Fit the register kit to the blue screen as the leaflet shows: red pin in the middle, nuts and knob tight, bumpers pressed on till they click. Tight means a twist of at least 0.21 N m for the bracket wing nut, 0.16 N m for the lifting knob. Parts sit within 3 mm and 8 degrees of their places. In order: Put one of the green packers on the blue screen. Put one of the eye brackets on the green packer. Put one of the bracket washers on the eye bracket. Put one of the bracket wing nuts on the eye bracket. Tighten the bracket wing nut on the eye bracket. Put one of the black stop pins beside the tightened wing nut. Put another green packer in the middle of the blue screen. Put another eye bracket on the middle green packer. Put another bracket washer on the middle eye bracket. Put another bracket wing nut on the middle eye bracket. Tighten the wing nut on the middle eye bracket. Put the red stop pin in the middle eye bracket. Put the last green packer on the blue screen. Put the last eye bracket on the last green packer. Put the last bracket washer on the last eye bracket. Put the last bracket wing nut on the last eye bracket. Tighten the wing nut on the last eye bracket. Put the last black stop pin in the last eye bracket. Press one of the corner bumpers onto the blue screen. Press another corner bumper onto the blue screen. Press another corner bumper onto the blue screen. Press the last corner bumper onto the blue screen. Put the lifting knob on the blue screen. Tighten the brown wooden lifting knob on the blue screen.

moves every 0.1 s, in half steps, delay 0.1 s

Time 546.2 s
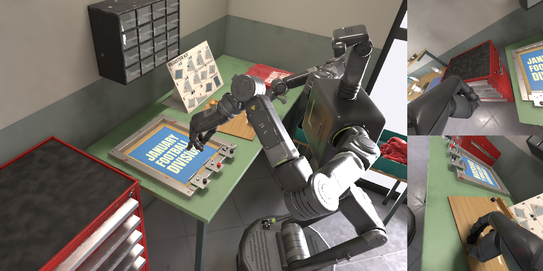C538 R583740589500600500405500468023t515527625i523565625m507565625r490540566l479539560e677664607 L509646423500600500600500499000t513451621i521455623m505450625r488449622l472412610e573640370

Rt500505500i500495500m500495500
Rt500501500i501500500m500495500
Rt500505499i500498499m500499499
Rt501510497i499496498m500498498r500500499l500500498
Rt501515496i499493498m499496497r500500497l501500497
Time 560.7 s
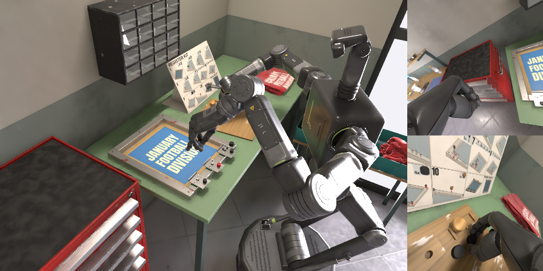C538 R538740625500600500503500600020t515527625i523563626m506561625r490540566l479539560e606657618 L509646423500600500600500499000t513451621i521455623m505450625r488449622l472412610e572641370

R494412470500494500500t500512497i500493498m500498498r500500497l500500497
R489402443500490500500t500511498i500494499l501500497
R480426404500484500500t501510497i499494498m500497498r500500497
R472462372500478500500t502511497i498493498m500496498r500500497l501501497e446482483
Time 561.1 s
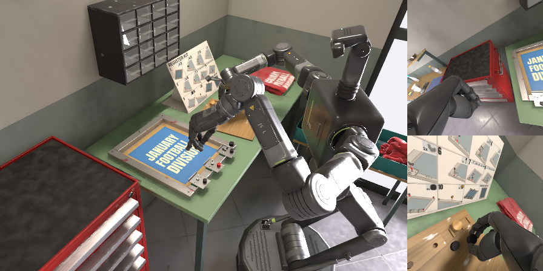C538 R536724618500600500499500600017t514530624i524562626m506561625r490540564l479539557e609655619 L509646423500600500600500499000t513451621i521455623m505450625r488449622l472412610e572641370

R465488353500474500500t502512497i498492498r500500497
R464494348500472500500m500495499r500500497
R466498349500474498500t502513496m500495498r500500497l500500498
R466498351500474500500i499491497l500500498
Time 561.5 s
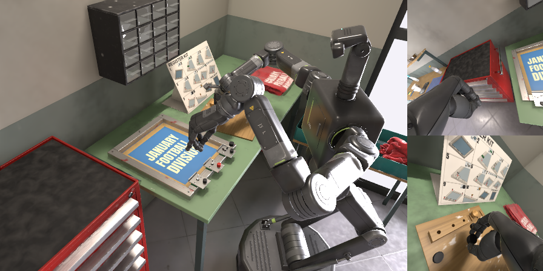C538 R530722591500600500482500598016t514530624i524562626m506561625r491540560l479540555e596653614 L509646423500600500600500499000t513451621i521455623m505450625r488449622l472412610e572641370

R466498351500474500500r500501497l500500498e399494433
R466498349498472500500l500501498e402492426
R468498351498472500500e406494417
R466498351498472500500r499501499e412502409
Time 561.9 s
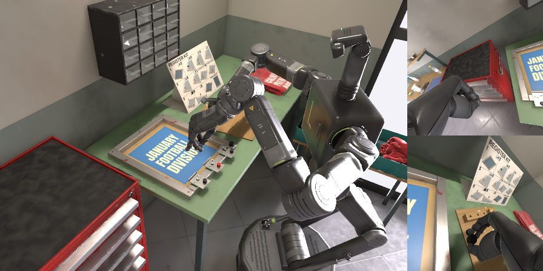C538 R523722562500600500465500594016t514530624i524561626m506561624r491541557l479540552e577652602 L509646423500600500600500499000t513451621i521455623m505450625r488449622l472412610e572641370

R467498353500474500500e419504405
R467496353500474500500t503513497r499502499l500501499e426504398
R468498351500474500500e433504391
R466498351498472502500e442504387
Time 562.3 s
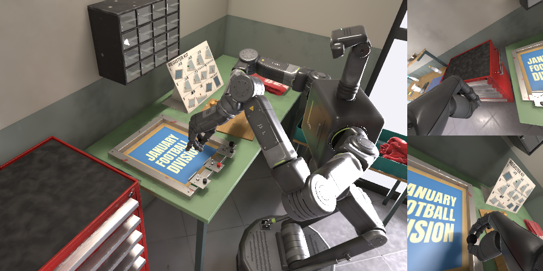C538 R516722533501600501449500586016t515530624i524561626m506560624r490542556l478541551e561652584 L509646423500600500600500499000t513451621i521455623m505450625r488449622l472412610e572641370

R467498353498472502500e451506383
R467498353500472502500e460508380
R467498353500474502500e469508376
R467498355498474502500e479512378
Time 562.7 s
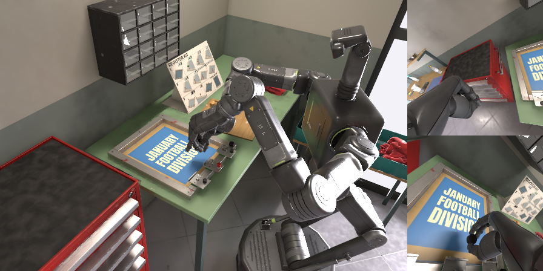C538 R509722505500600501434500575016t515530624i524561626m506560624r490542556l478542551e551653561 L509646423500600500600500499000t513451621i521455623m505450625r488449622l472412610e573641370

R465496355498474502500e488510373
R467498357498472502500e496524373
R467500363500474502500e507544381
R473506379500478502500i498491497m500497499r500501500e517562393
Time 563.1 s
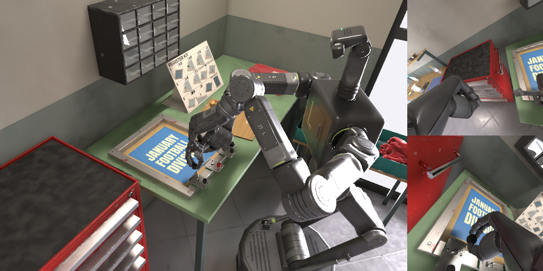C538 R503722476501600500422500562016t515530624i524561626m506560624r490542556l478542551e548656537 L509646423500600500600500499000t513451621i521455623m505450625r488449622l472412610e573641370

R479516410500484502500e521560414
R486526436498488502500e520554437
R490534468498492502500e515546462
R494536487e512538480
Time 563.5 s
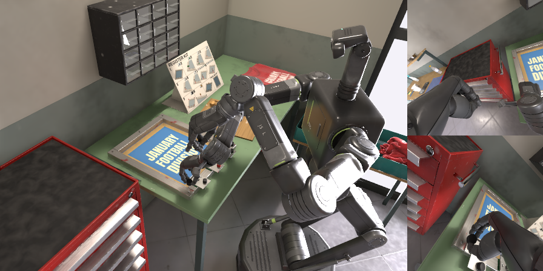C538 R499726459501600500416500554016t515530624i524561626m507561624r490543556l478542551e551666519 L509646423500600500600500499000t513451621i521455623m505450625r488449622l472412610e572641370

R498522500
hold
hold
hold
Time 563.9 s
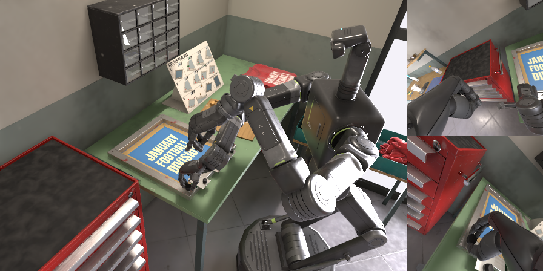C538 R498730458500600500415500553016t515530624i524561626m507561624r490543556l478542551e553671516 L509646423500600500600500499000t513451621i521455623m505450625r488449622l472412610e572641370

hold
hold
hold
R503498505
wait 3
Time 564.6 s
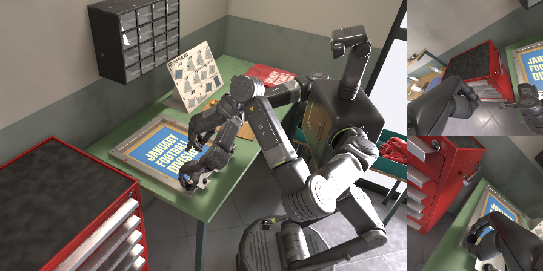C538 R498730458500600500415500553016t515530624i524561626m507561624r490543556l478542551e553671517 L509646423500600500600500499000t513451621i521455623m505450625r488449622l472412610e572641370

Rt504514496
hold
hold
hold
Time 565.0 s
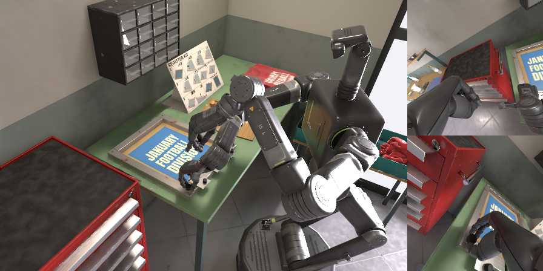C538 R498730458500600500415500553016t516530624i524561626m507560624r490543556l478542551e553671517 L509646423500600500600500499000t513451621i521455623m505450625r488449622l472412610e572641370

hold
R502500502
R501504504
R501512504
R503518505
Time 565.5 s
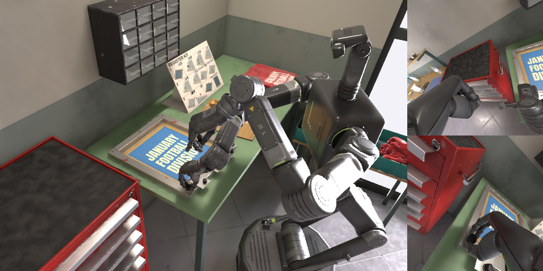C538 R498730458500600500415500553016t516530624i524562626m507560624r490543556l478542551e553672517 L509646423500600500600500499000t513451621i521455623m505450625r488449622l472412610e572641370

R504516503
R502510502
R502506502t502513496i498490496
R502506502
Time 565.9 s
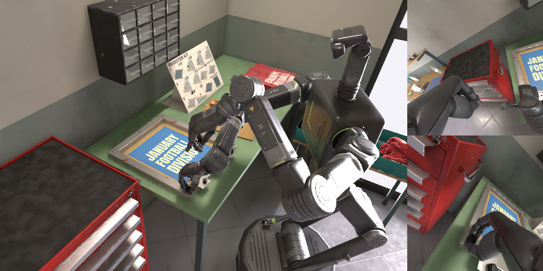C538 R498734458500600500415500553016t516530624i524562626m507560624r490543556l478542551e553673517 L509646423500600500600500499000t513451621i521455623m505450625r488449622l472412610e572641370

hold
hold
hold
R502500502
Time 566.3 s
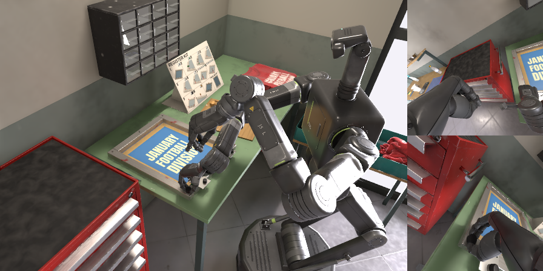C538 R498735458500600500415500553016t515530624i524561625m507560624r490543556l478542551e553674517 L509646423500600500600500499000t513451621i521455623m505450625r488449622l472412610e572641370

R502504502m500498500
R502506502
R502506500
hold
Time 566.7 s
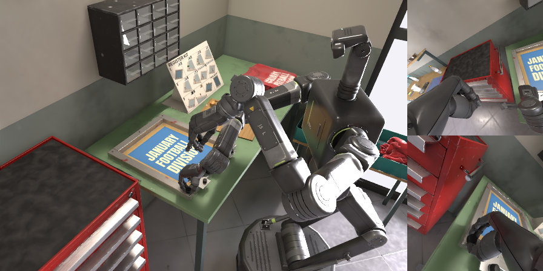C538 R498735458500600500415500553016t515530624i524561625m507560625r490543556l478542551e553674517 L509646423500600500600500499000t513451621i521455623m505450625r488449622l472412610e572641370

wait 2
R502500502
R502496502
R502494502
R502492502
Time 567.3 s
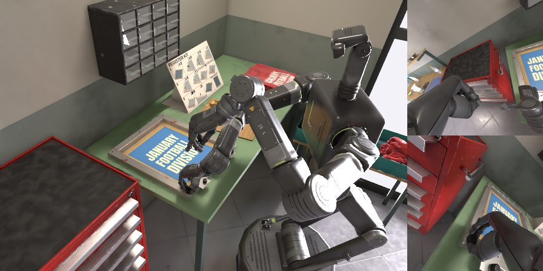C538 R498736458500600500415500553016t515529624i524561625m507560625r490543556l478542551e553675517 L509646423500600500600500499000t513451621i521455623m505450625r488449622l472412610e572641370

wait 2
Rt502511497i498493498
Rt501504499i499498499m500499499
Rt500499500i500501500m500501500
Rt500499500m500502500
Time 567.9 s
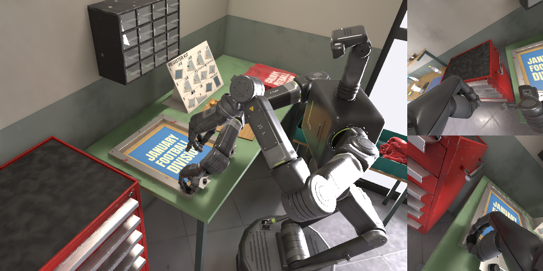C538 R498735458500600500415500553017t515529624i524561625m507561625r490543556l478542551e553674517 L509646423500600500600500499000t513451621i521455623m505450625r488449622l472412610e572641370

Rt500498500i500502500m500502500
Rt500498500i500502500m500503500
Rt500495500i500506500m500507500r500499501l500499501
Rt500497500r500500503
